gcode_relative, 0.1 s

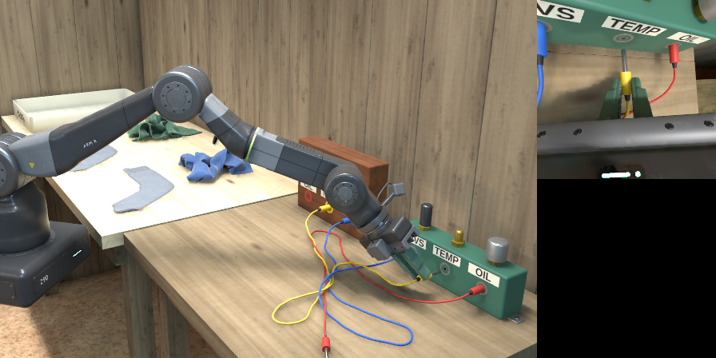R 941 36 911, 68 5 -74, 62 -58 53, 12. Base. Camera 923 -1043 1474, -24 91 -34, 97 26 0

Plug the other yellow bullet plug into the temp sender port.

G91 G1 X4.0 Y4.5 Z-0.2 A0.0 B0.0 C0.0 S0.2
